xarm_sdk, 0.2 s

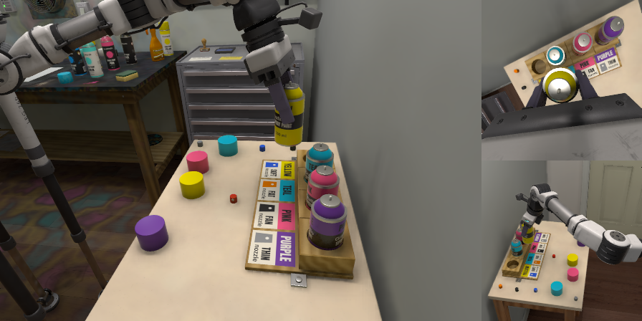R 877 -227 1042, 33 -15 -93, -41 -91 0, 51. Camera 766 -722 1248, 3 85 -52, 100 -6 -6
arm.set_servo_cartesian([877.0, -226.6, 1041.9, 179.9, -21.1, -23.9])
arm.set_gripper_position(395)

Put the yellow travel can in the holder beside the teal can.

arm.set_servo_cartesian([917.0, -192.9, 1044.9, 179.9, -21.1, -21.9])
arm.set_gripper_position(318)
